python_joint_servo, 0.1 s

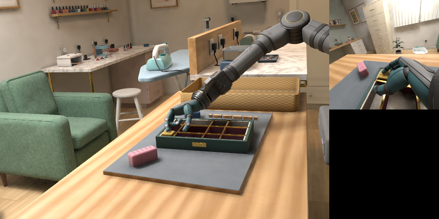R joints 45 67 60 100 43 7 -44, 575 170 64, -4 83 -56, 100 1 -6, 25, tips 13 13 105, 14 65 105, 6 37 63. Torso joints 524. Base. Camera 253 1054 409, 36 -89 -29, -93 -35 -8
arm.servo_j([0.791, 1.161, 1.052, 1.747, 0.748, 0.116, -0.769])
arm.gripper.move(0.025)
arm.move_thumb(0.013, 0.013, 0.105)
arm.move_index(0.014, 0.065, 0.105)
arm.move_middle(0.006, 0.037, 0.063)
torso.move(0.524)
base.move(0.000, 0.000, 0.000)

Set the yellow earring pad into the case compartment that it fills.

arm.servo_j([0.781, 1.113, 1.046, 1.758, 0.768, 0.118, -0.734])
arm.move_thumb(0.013, 0.012, 0.105)
arm.move_index(0.013, 0.066, 0.105)
